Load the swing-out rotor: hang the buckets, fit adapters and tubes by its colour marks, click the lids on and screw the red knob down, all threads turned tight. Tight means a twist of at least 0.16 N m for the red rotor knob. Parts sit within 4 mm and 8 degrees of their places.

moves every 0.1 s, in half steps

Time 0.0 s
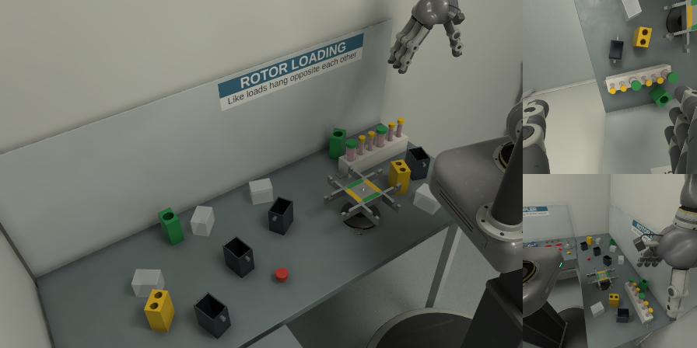C541 R606659545500600500404500474152t500408676i530590678m500590678r470590678e610544457

hold
B496500504
B485500515
B471499529
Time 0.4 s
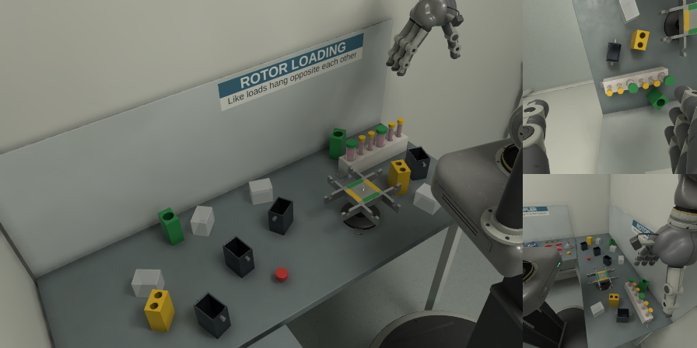C541 R603659540500600500404500471152t500408676i530590678m500590678r470590678e610544454

R500496493 B458498543
R498496494 B449498551
B443497555
R502500499 B441497558
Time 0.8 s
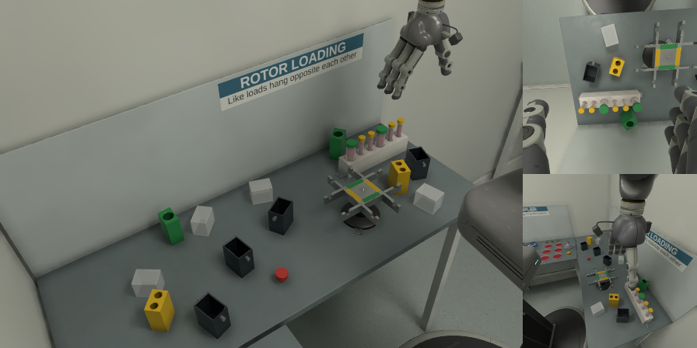C541 R592659516500600500409500458152t500408676i530590678m500590678r470590678e611544430

B444497555
B450498549
B460498539
B473499527
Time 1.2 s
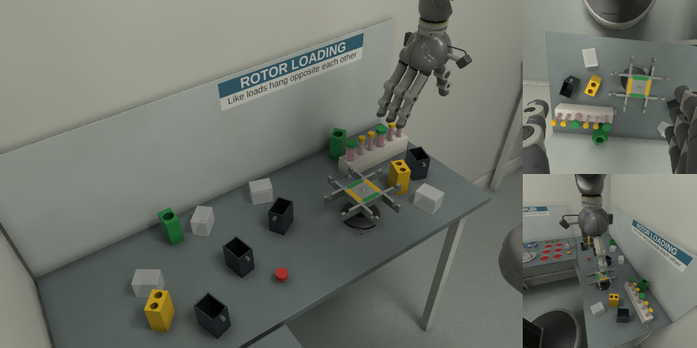C541 R584659485500600501418500443152t500408676i530590678m500590678r470590678e617544405

R499502504 B487499513
R500502506 B498500506
R500502506 B504500512
B507500525
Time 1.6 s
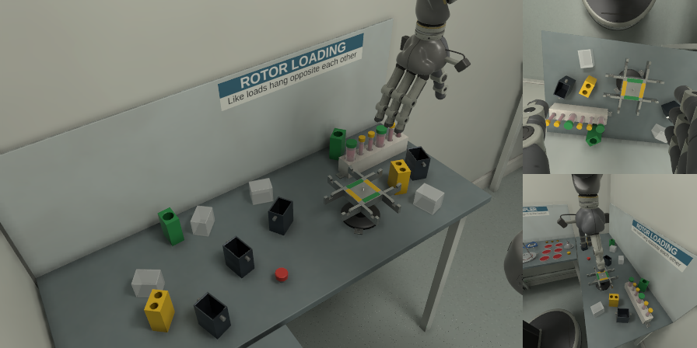C541 R581659483500600500420500441152t500408676i530590678m500590678r470590678e617544402

B509500537
R498500499 B512500546
B514500555
R498500500 B516501563
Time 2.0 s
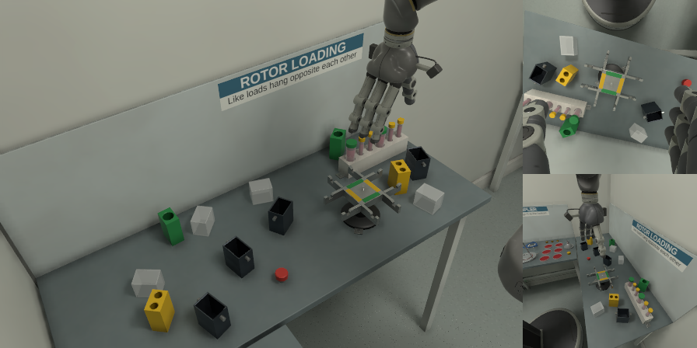C541 R564659477500600500428500431152t500408676i530590678m500590678r470590678e610544401

B518501569
B520501573
B520501576
B520501578
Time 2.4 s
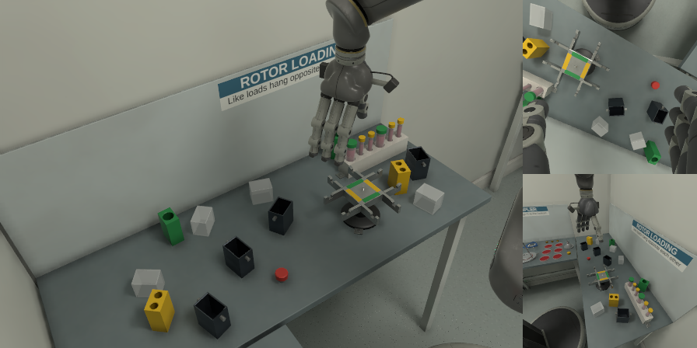C541 R534659458500600500447500415152t500408676i530590678m500590678r470590678e598544397

R500500498 B520501578
R500500498 B520501576
B519501572
B517501566
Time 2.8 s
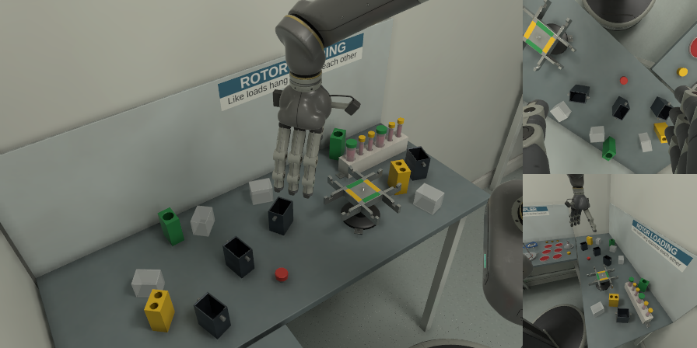C541 R513659439500600500465500406152t500408676i530590678m500590678r470590678e587544391

B515501560
B513501550
B511501540
R501500503 B508500529
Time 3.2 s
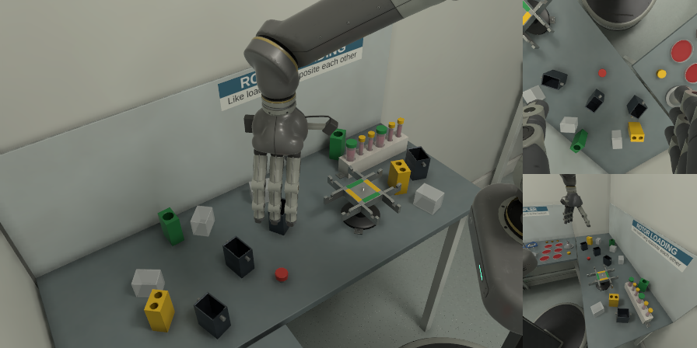C541 R499659419500600500481500402152t500408676i530590678m500590678r470590678e581544385

B505500518
hold
R501500503
hold
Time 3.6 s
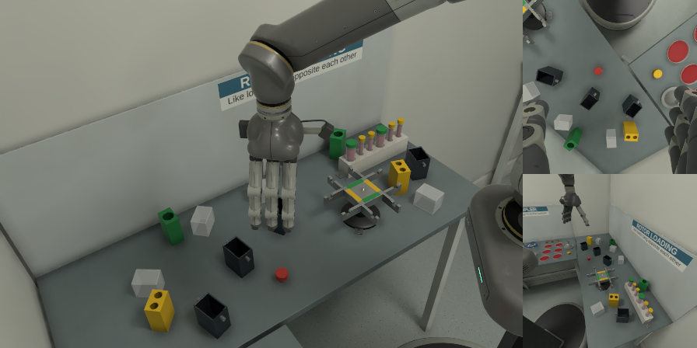C541 R498659417500600500483500401152t500408676i530590678m500590678r470590678e579544384

hold
hold
hold
Ri500506497r500506497
Ri500517492r500517492
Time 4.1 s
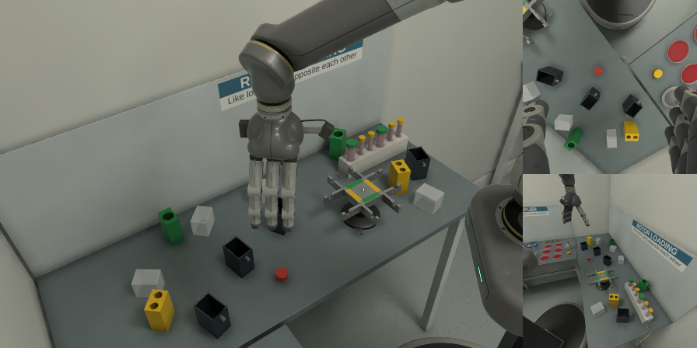C541 R498659417500600500483500401152t500408676i530590678m500590678r470590678e579544384

Ri500522488r500522488
Ri500523487r500523487
Ri500518488r500518488
Ri500514489r500514489
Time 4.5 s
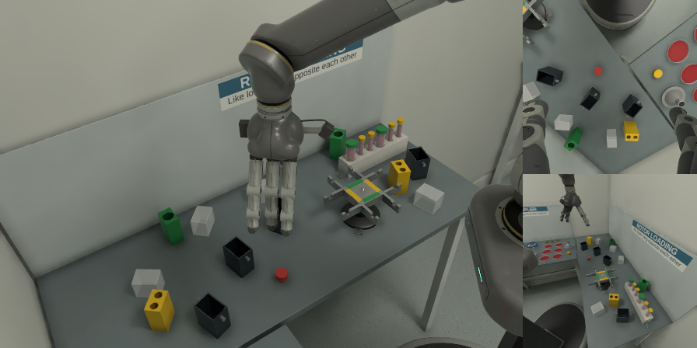C541 R498659417500600500483500401152t500407676i530617664m500590678r470617664e579544384

hold
hold
R495506504t500504500m500496500
R491514509t500512500m500488500
R484520512500502500500
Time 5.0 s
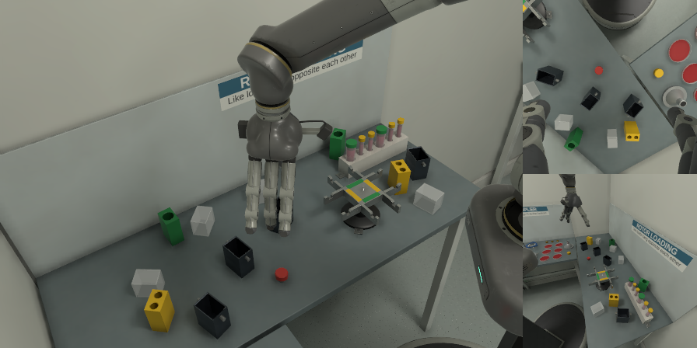C541 R497661418500600500483500401150t500412676i530621660m500585679r470621660e578545384

R482524513500504500500t500510499m500490499
R480528516500508500500t500508499m500490499
R477532522500512500500t500507500m500489500
R474536522502514501500t500507500m500488500
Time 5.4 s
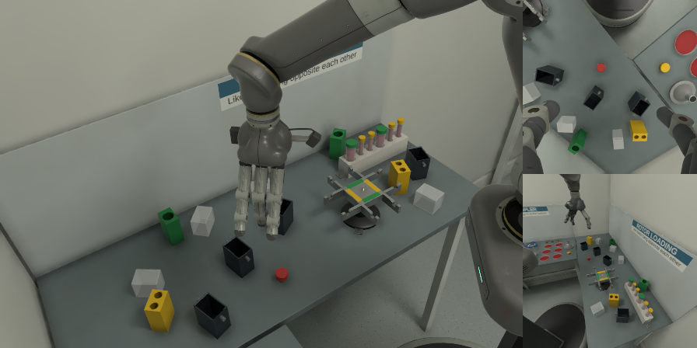C541 R493667422501600500477500403124t500423676i530621660m500571678r470621660e569549384

R474538522502518501500t500507500m500487500
R474536522502518501500t500507500m500488500
R473538524500518500500t500508500m500488500
R473538524499520502500t500508500m500488500
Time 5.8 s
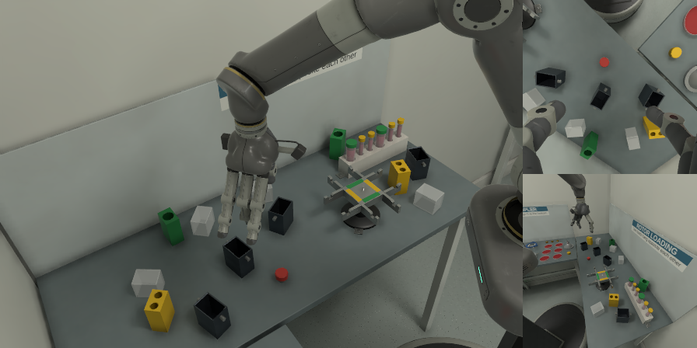C541 R487674426501600501466501406105t500430676i530621660m500558678r470621660e559555384

R473538524501520503500t500509500m500488500
R473536524502518501500t500509500m500488500
R472536521502518501500t500510499m500489500
R473538524500518500500t500510500m500495500e459536500
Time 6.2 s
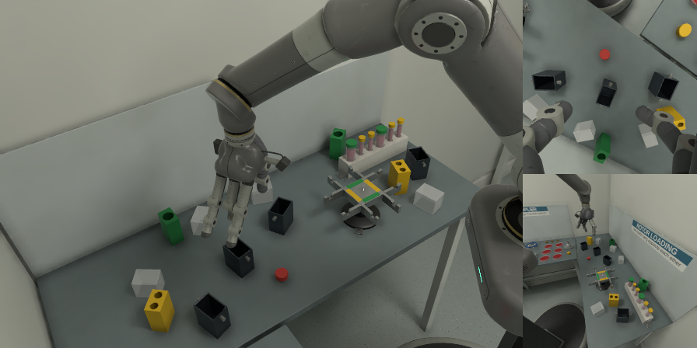C541 R480684432501600501450501413079t500440676i530621660m500543678r470621660e550562385

R473538524500518500500t500510500m500495500
R471538523502518501500t500509500
R474538522502520501500t500511500
R476538523502518501500t500511500
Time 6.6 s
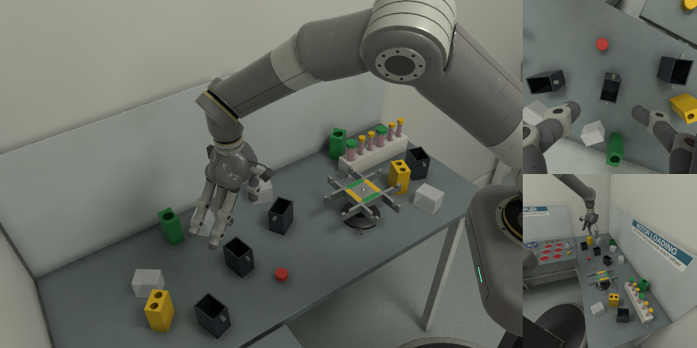C541 R474692437502600501438502422064t500451676i530621660m500539678r470621660e540571386

R477540522501516503500t500510499i500502498m500484497r500502498
R480540516499514502500t500502500i500504496m500499500r500504496
R484538512500512500500t500507499i500503497m500492499r500503497
R491534509t500501500i500505496m500508501r500505496
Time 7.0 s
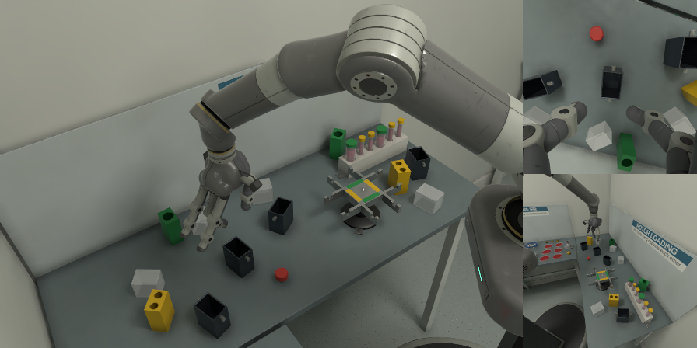C541 R470700441502600501430502428050t500458676i530620661m500532677r470620661e534579389

R495530504501504503500i500503497r500503497
R499524502i500505496r500505496
R499516502
R500508500
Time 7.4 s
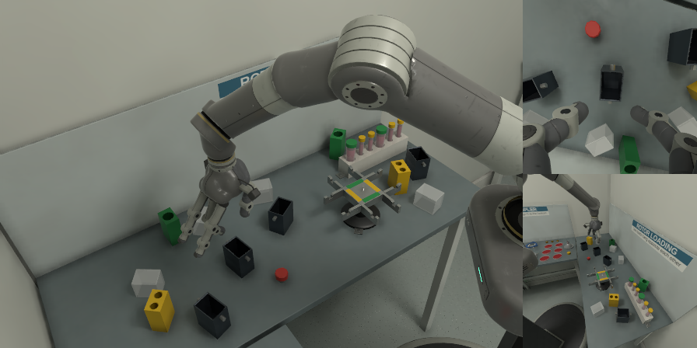C541 R469707442501600501428502431054t500460676i530624657m500538678r470624657e532581390

hold
hold
R500500500
R500504500
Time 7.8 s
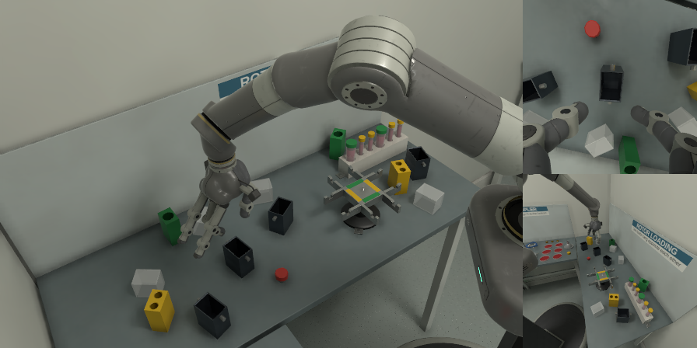C541 R469707442501600501428501431054t500460676i530625657m500538678r470625657e532581390

R502522496
R506540494e485522494
R505546496e482526495
R502540496500502500500e486522501
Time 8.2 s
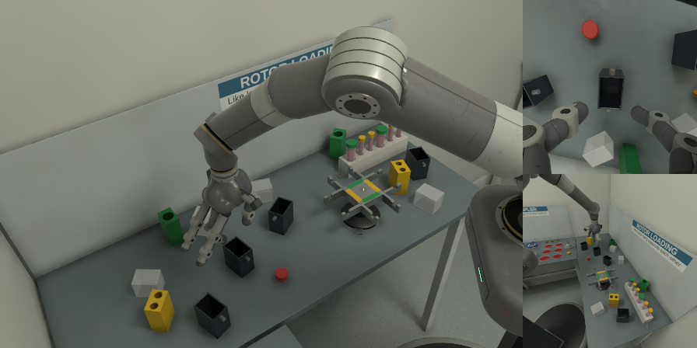C541 R470714441501600501428502431054t500460676i530625657m500538678r470625657e529585389

R501524498e492514502
R501508498500500500500e499504502
hold
R500498500
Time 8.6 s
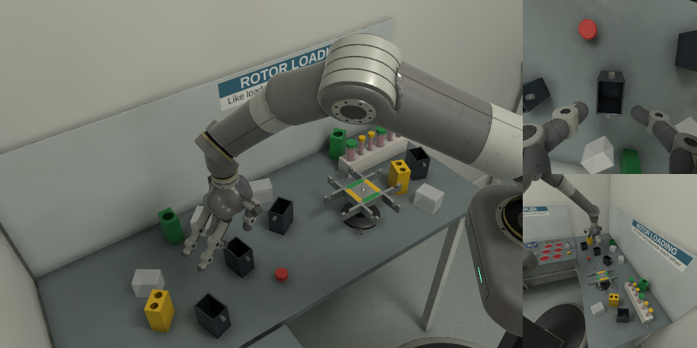C541 R470718440501600501428502431054t500460676i530625657m500538678r470625657e528587390

R500502500
R500518500
R500534500
R499542502
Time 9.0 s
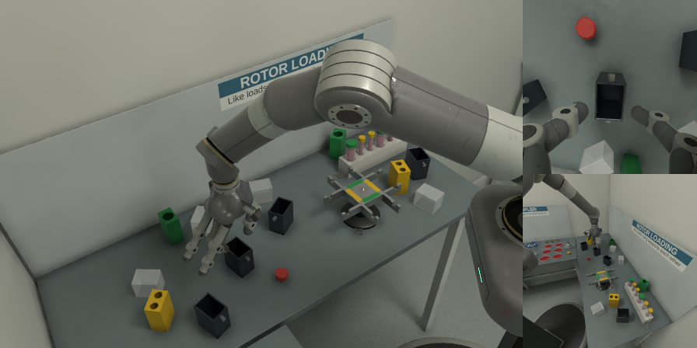C541 R470723440502600501428502431054t500460676i530625657m500538678r470625657e527589391

R500544500t500504500m500496500
R501538498
R498526499t500505500m500496500
R499512502t500505500m500496500
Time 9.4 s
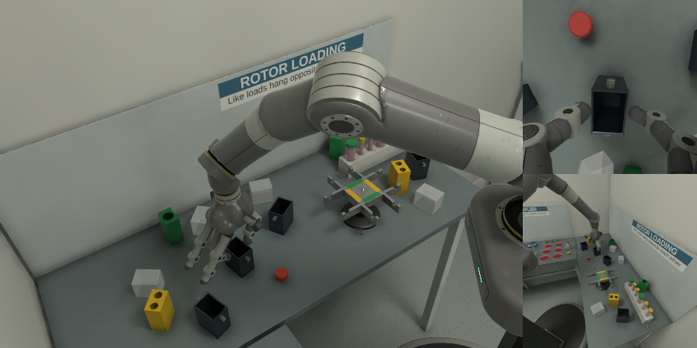C541 R470730440502600501428502431047t500464676i530625657m500534678r470625657e525594392

Rt500505500m500496500
Rt500499500m500496500
Rt500501500m500499500
Rt500505499i500497502m500492498r500497502
Rt500512497i500493506m500484495r500493506
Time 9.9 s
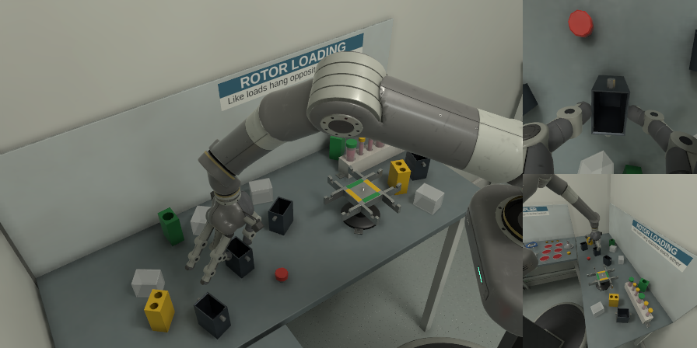C541 R470730440501600501428502431042t500466676i530623658m500531678r470623658e525594392

Rt500515496i500493506m500479493r500493506
Ri500492506r500492506
R500494500t500515496i500492506m500479494r500492506
R504474502i500492506r500492506
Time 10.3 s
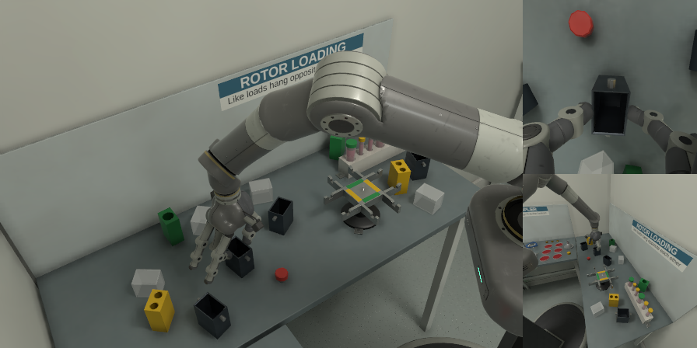C541 R470729440501600501428502431040t500467675i530614666m500531677r470614665e525594392

R511450504500502500500i500492505r500492505
R534430516i500492505r500492505e529446493
R563426527500504500500t500514496i500492505r500492505
R586440538500508500500i500492505m500478493r500492505
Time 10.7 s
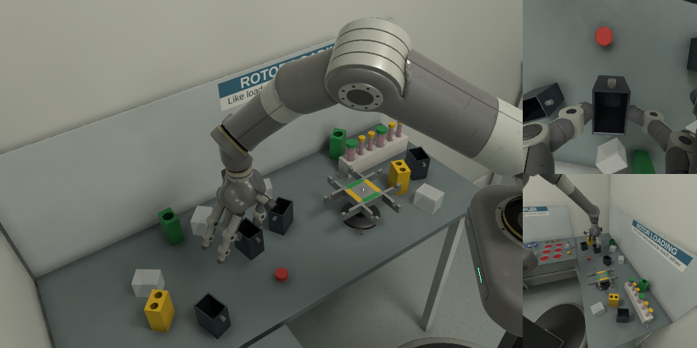C541 R480715445501600501426501433040t500467675i530605671m500531678r470605671e531583391

R600456546498510499500i500492505r500492505
R605464550499510497500
R605466550501508498500e543452521
R606466549501508498500e544456519
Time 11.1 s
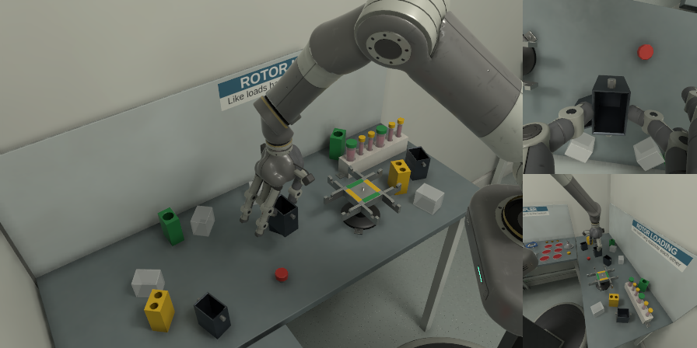C541 R500708454501600501422501438040t500467675i530598675m500531678r470598675e542570397

R605464546499510497500i500500499r500500499e545458522
R606464549499510497500e547460523
R604466548500510500500e548464524
R600474546500508500500i500497501r500497501
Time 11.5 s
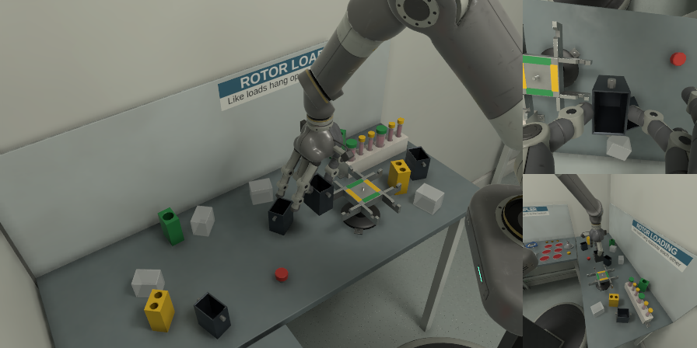C541 R526699466500600501417501444040t500467675i530598675m500531678r470598675e553560402

R592484544499506497500
R562510529
R529532514501502498500
R508526502
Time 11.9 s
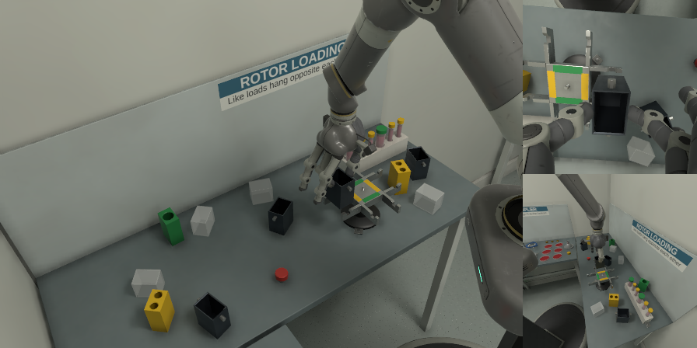C541 R538703472501600501416502446040t500467675i530595676m500531678r470595676e557559409

hold
R500498500
hold
R499502502
